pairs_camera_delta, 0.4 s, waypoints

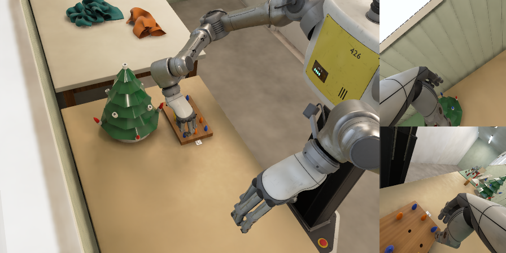R -19 5 1316, -6 66 75, 62 61 -49, 27, tips 15 29 134, 25 73 135, 7 72 135, -11 44 71. L 149 154 701, -5 66 75, 91 -28 31, 104, tips 9 10 133, 25 -112 135, 6 -113 135, -11 -113 131. Base. Camera 1059, 6 -66 -75

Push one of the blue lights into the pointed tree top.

R: position x=-1 y=+12 z=+16 rotation rx=+0.1 ry=-0.3 rz=-0.4 grip=-9 thumb thumb_x=+1 thumb_y=+4 thumb_z=+0 index index_x=+0 index_y=-5 index_z=+0 middle middle_x=+0 middle_y=-5 middle_z=+0 ring ring_x=+0 ring_y=+0 ring_z=+0 | L: position x=+0 y=+0 z=+0
